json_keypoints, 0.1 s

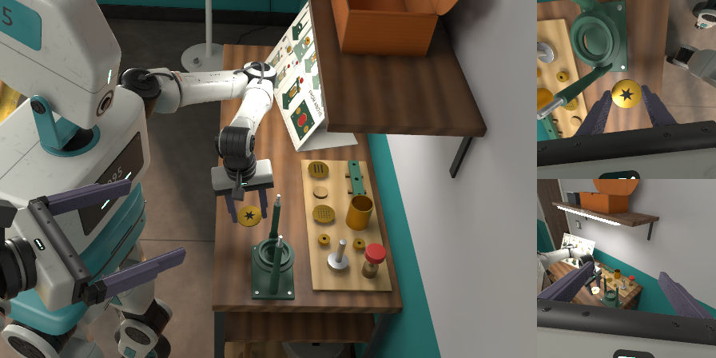R 330 -170 534, 46 85 -27, 87 -49 -7, 128. L 330 231 108, 10 14 -99, -86 -48 -15, 59. Base. Camera 624 -578 1154, -21 65 -73, 93 37 7
{"right": {"points": [274.8, -271.5, 566.7, 265.4, -133.5, 539.5, 394.0, -206.1, 529.4]}, "left": {"points": [318.8, 214.5, 225.9, 296.6, 212.5, 101.6, 364.4, 250.4, 113.7]}, "base": [0.0, 0.0, 0.000]}

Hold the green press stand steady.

{"right": {"points": [274.7, -271.9, 566.7, 265.3, -133.8, 539.7, 393.9, -206.4, 529.5]}, "left": {"points": [312.7, 167.0, 234.2, 292.6, 164.0, 110.4, 355.4, 200.0, 121.0]}, "base": [-0.3, 0.0, 0.000]}
